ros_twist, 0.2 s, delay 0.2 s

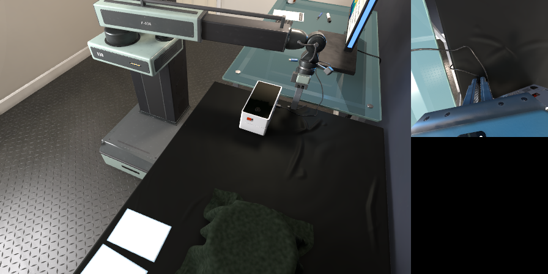R 7 823 20, 25 3 -97, 97 2 25, 9. Camera 870 798 689, -60 -27 -75, -42 91 1

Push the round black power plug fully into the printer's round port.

twist: {linear: {x: 0.002, y: -0.061, z: 0.009}, angular: {x: -0.02, y: -0.15, z: 0.01}}
gripper: {position: 0.000}
